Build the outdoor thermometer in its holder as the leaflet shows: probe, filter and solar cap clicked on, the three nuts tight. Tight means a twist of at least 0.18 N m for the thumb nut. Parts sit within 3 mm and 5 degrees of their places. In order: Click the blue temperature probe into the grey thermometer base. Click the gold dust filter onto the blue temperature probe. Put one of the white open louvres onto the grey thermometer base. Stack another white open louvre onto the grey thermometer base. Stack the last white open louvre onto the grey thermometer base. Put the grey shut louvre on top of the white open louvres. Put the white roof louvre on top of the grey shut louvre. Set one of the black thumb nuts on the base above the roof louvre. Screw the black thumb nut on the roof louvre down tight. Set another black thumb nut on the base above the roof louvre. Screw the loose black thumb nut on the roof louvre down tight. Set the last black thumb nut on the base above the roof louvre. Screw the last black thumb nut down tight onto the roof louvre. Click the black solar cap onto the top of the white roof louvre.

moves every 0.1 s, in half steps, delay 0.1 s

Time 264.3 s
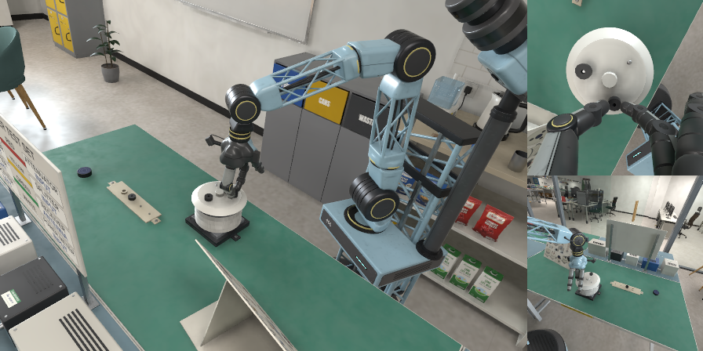C535 R499670472500600500557500582017t500478676i530621660m500519678r470622659e606566500

R500504500500540500500
R500504500500514500500
Rt500502499
hold
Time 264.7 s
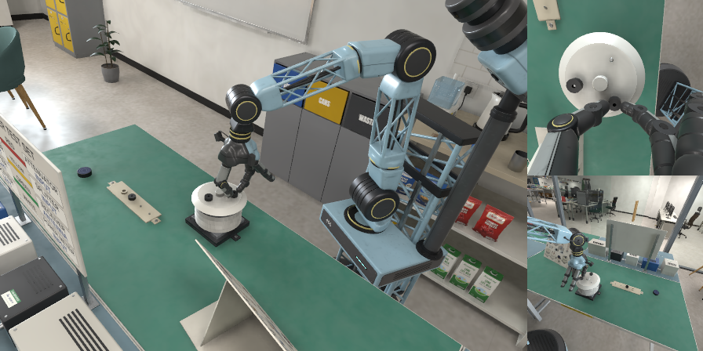C535 R499670472500600500576500565017t500479676i530621660m500519678r470622659e606566500

R500500502
R500494502
R500490502500490500500
R500492500500460500500t500502500
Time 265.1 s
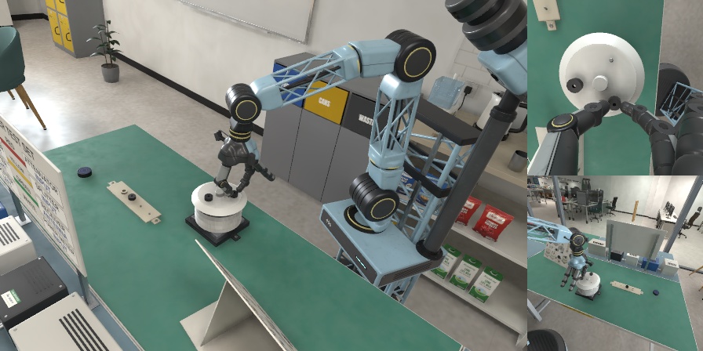C535 R499669472500600500574500568015t500480675i530621660m500518678r470622659e606566500

R500496500500434500500t500500501m500501500
R500500500500422500500t500499500m500501500
R500500500500420500500t500499500
R500500500502422500500
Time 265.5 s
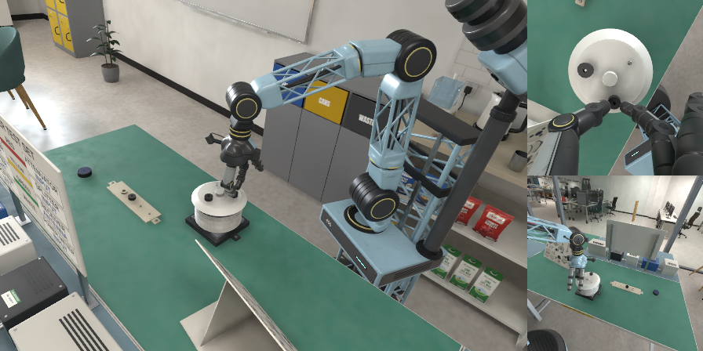C535 R499669472500600500527500596015t500480676i530621660m500518678r470622659e606565500

R500500500502422500500
R500500500500422500500
R498500500500422500500
R498500500500420500500
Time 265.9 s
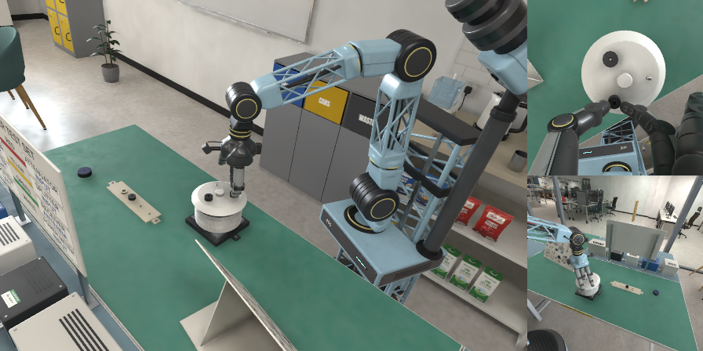C535 R499669472500600501468499595016t500479676i530621660m500518678r470622659e606565500

R500500498500420500500
R500500500500422500500
R500500500500422500500
R500500500502422498500
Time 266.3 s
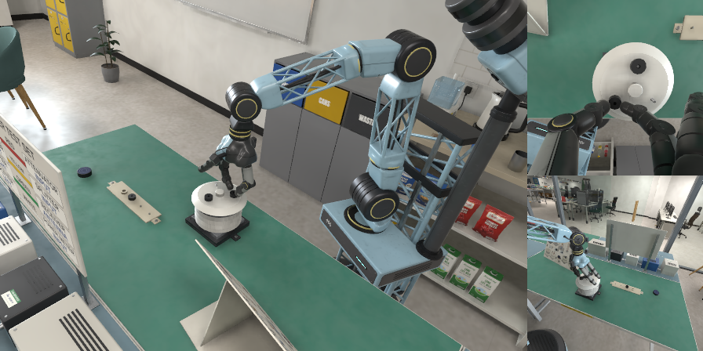C535 R498669472500600500419500559016t500479676i530621660m500518678r470622659e606565500

R500500500502422500500
R498500500500422500500
R500498500500420500500
R500500498500420500500
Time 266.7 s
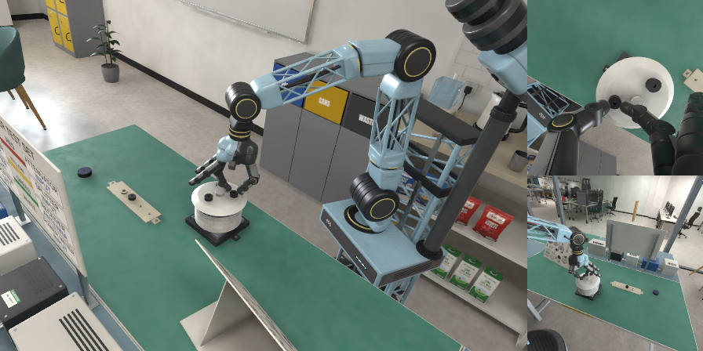C535 R498669472500600500400500503016t500479676i530621660m500518678r470622659e606566500

R502500498500422500500
R500500500500422500500
R500500500502422500500
R500500500502422500500
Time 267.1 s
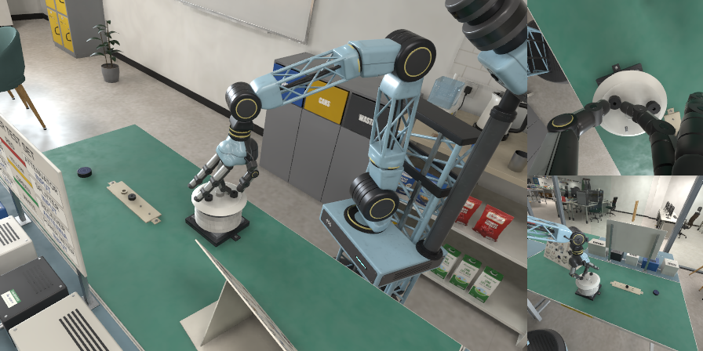C535 R498669472500600500416500445016t500479676i530621660m500518678r470622659e606566500

R500500500500422498500
R500500500500420498500
R500500500500420500500
R502500500500422500500
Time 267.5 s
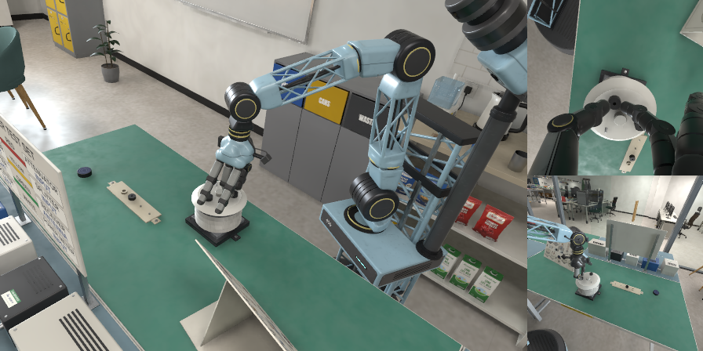C535 R498669472500600500463500407016t500479676i530621660m500518678r470622659e606566500

R502500500502422500500
R500500500502422500500
R500500500500422500500
R500500500500422500500
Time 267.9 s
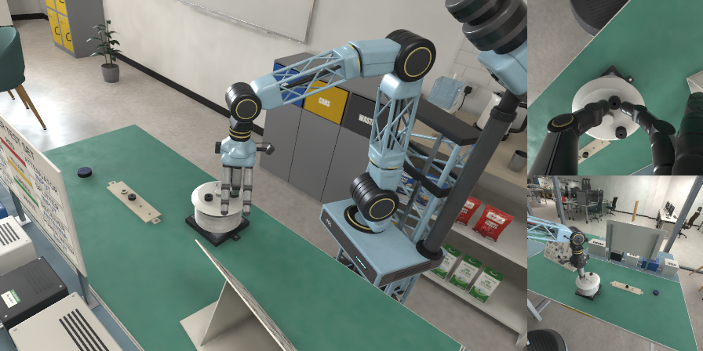C535 R499669472500600500522500402016t500479676i530621660m500518678r470622659e606566500

R502500500500420500500
R502500500500420500500
R500500502500422500500
R500500502502422500500
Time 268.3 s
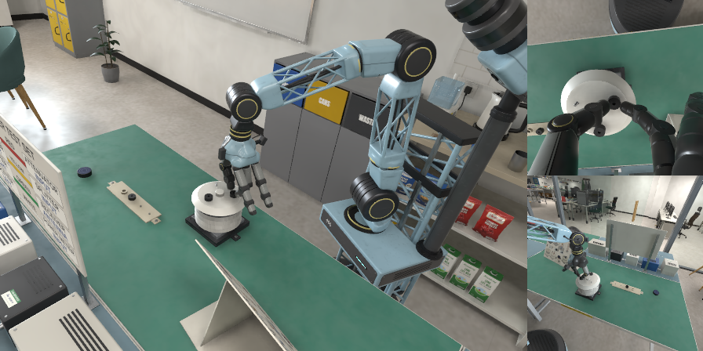C535 R499669472500600500574500432016t500479676i530621660m500518678r470622659e606565500

R500500500502422500500
R500500500500422500500
R500500502500424500500
R500506502500448500500
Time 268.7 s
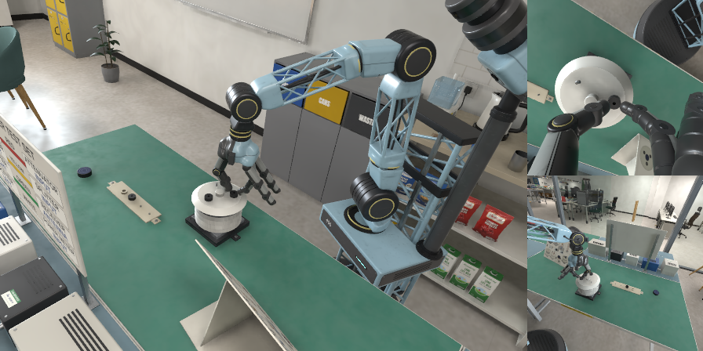C535 R499669472500600500599500485016t500479676i530621660m500518678r470622659e606565500

R500512500500482500500
R500512498500524500500
R500506498500560500500
R500504500500578500500
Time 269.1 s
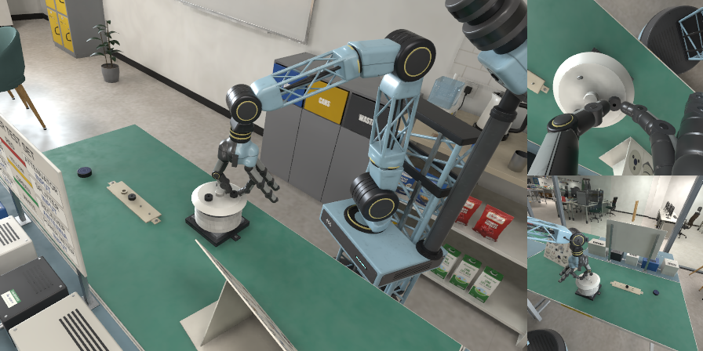C535 R499670472499600500596501473016t500480675i530621660m500519678r470622659e606565500

R500504500500582500500
R500504500500582500500t500499501
R500504500498580498500
R500504500498580498500
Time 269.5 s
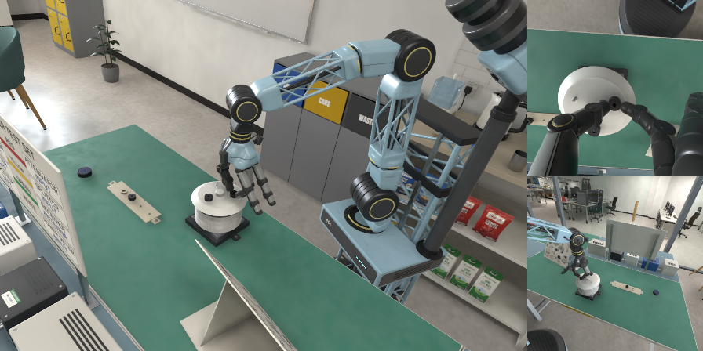C535 R499670472500600500564501423016t500480676i530621660m500519678r470622659e606566500

R500504500500582500500m500499500
R500504500500582500500
R500504500500580500500
R500506500498580500500
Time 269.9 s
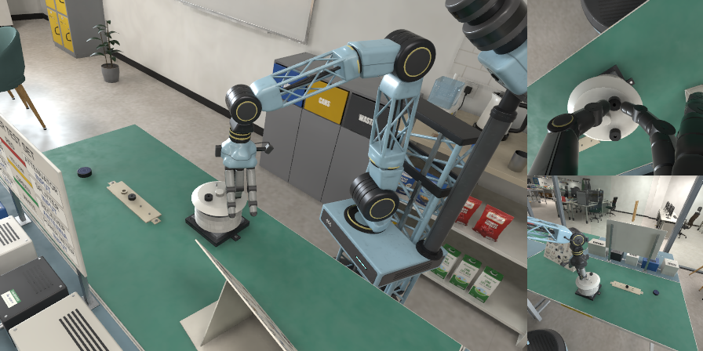C535 R498670472500600501509501400016t500480676i530621660m500519678r470622659e605566500

R500504500498582500500
R500504500500582498500t500499501
R500506500500580498500
R500506500498580500500
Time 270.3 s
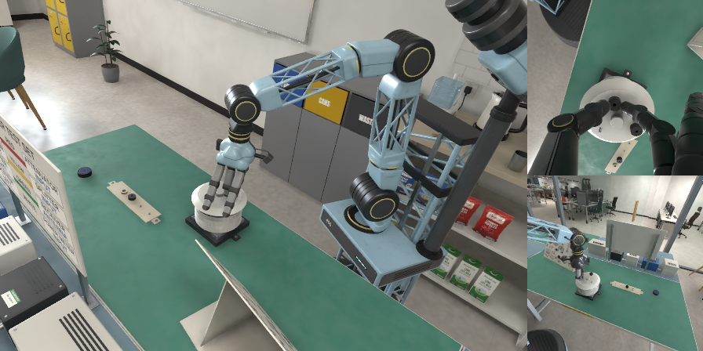C535 R498670472500600501451501413016t500480676i530621660m500519678r470622659e605566499

R500504500498582502500m500498500
R500504500500582500500
R500506500500580500500
R500506500498580500500t500498501
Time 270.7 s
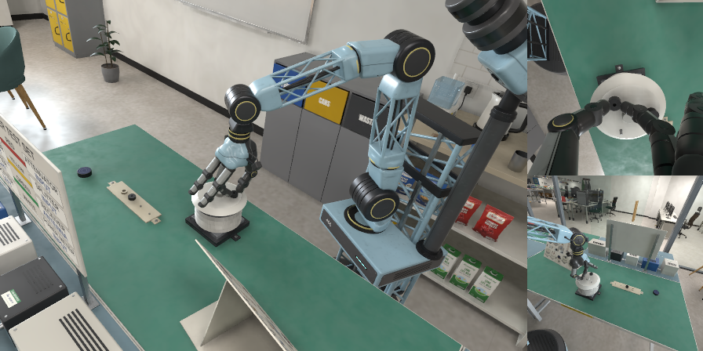C535 R498670472500600501410500457016t500479676i530621660m500519678r470622659e605566499

R502506500498582500500
R500506500500582500500
R500506500500580500500m500498499
R500506500500580500500
